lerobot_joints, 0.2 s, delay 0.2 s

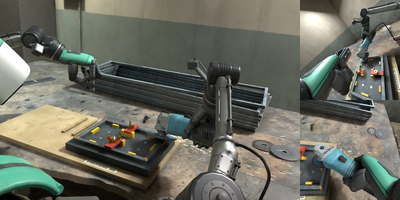R joints 105 39 -54 73 78 -99 48, 659 -205 129, -36 37 -86, 89 -15 -43, 27, tips 23 29 122, 19 78 124, 4 64 124, -12 64 120, -27 68 109. L joints 137 64 -90 114 99 -49 12, 583 112 215, 24 -24 -94, -69 64 -34, 0, tips 21 -44 80, 18 -45 124, 6 -44 74, -10 -40 66, -23 -38 60. Torso joints 75. Base. Camera 6 -509 500, 77 53 -35, 59 -80 7
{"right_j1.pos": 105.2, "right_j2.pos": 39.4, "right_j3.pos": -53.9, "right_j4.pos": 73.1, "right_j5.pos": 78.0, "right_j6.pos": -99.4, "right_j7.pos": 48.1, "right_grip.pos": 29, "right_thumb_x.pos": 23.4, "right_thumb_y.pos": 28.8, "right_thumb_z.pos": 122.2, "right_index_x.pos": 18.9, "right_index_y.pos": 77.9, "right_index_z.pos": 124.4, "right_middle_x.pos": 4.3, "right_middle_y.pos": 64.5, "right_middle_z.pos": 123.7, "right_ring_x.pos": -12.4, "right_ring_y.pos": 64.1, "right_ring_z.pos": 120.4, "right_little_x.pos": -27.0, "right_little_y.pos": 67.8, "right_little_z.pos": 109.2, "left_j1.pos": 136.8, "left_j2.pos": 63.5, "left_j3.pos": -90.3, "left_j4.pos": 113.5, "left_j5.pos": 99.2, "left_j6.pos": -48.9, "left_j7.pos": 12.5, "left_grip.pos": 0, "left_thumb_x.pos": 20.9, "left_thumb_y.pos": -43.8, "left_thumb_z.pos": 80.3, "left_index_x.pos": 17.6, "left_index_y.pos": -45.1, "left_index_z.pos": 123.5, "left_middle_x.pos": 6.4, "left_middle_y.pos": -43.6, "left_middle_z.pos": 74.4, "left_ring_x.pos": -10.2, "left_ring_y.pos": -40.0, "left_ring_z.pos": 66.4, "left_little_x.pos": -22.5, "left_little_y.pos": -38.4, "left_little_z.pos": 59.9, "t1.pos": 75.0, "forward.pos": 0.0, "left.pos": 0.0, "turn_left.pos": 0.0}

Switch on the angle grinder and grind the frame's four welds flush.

{"right_j1.pos": 105.6, "right_j2.pos": 39.2, "right_j3.pos": -53.9, "right_j4.pos": 72.9, "right_j5.pos": 77.9, "right_j6.pos": -99.8, "right_j7.pos": 48.1, "right_grip.pos": 13, "right_thumb_x.pos": 24.3, "right_thumb_y.pos": 63.6, "right_thumb_z.pos": 105.3, "right_index_x.pos": 19.7, "right_index_y.pos": 49.3, "right_index_z.pos": 117.5, "right_middle_x.pos": 4.8, "right_middle_y.pos": 56.5, "right_middle_z.pos": 120.6, "right_ring_x.pos": -12.4, "right_ring_y.pos": 63.9, "right_ring_z.pos": 120.4, "right_little_x.pos": -26.6, "right_little_y.pos": 66.4, "right_little_z.pos": 109.2, "left_j1.pos": 136.8, "left_j2.pos": 63.7, "left_j3.pos": -90.3, "left_j4.pos": 113.8, "left_j5.pos": 99.1, "left_j6.pos": -48.8, "left_j7.pos": 12.5, "left_grip.pos": 0, "left_thumb_x.pos": 21.0, "left_thumb_y.pos": -44.3, "left_thumb_z.pos": 79.9, "left_index_x.pos": 16.9, "left_index_y.pos": -46.8, "left_index_z.pos": 123.9, "left_middle_x.pos": 6.4, "left_middle_y.pos": -43.7, "left_middle_z.pos": 74.3, "left_ring_x.pos": -10.3, "left_ring_y.pos": -39.5, "left_ring_z.pos": 66.8, "left_little_x.pos": -22.5, "left_little_y.pos": -38.5, "left_little_z.pos": 59.8, "t1.pos": 75.4, "forward.pos": 0.0, "left.pos": 0.0, "turn_left.pos": 0.0}
